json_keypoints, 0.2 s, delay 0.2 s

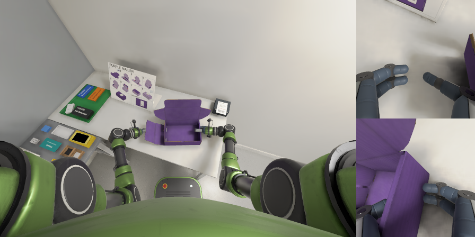R 517 -147 23, 46 57 -68, 33 -82 -47, 26, tips 0 -22 130, 12 21 131, -12 21 130. L 503 277 43, 58 -2 -82, 0 -100 2, 26, tips 0 22 129, 12 -21 131, -12 -21 130. Base. Head 0 60. Camera 95 1 906, 50 0 -86, 0 -100 0
{"right": {"points": [462.2, -215.2, 104.9, 509.8, -127.7, 34.1, 525.0, -165.6, 12.6], "thumb": [0.0, -22.5, 129.6], "index": [11.5, 21.0, 130.5], "middle": [-11.5, 20.5, 130.5]}, "left": {"points": [433.7, 279.7, 141.2, 502.9, 254.2, 43.8, 503.1, 300.3, 42.7], "thumb": [0.0, 22.0, 129.1], "index": [11.5, -21.2, 130.6], "middle": [-11.5, -21.2, 130.3]}, "base": [0.0, 0.0, 0.000], "head": [-0.002, 1.046]}

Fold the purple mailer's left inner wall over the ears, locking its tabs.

{"right": {"points": [459.9, -213.6, 92.1, 508.0, -124.5, 23.5, 523.8, -163.1, 0.9], "thumb": [0.0, -21.1, 129.5], "index": [11.5, 21.7, 130.2], "middle": [-11.5, 26.3, 132.7]}, "left": {"points": [439.4, 218.7, 169.4, 504.9, 173.0, 77.0, 509.5, 218.2, 69.3], "thumb": [0.0, 22.2, 128.9], "index": [11.5, -21.1, 130.2], "middle": [-11.5, -20.9, 130.2]}, "base": [0.1, -0.1, 0.000]}
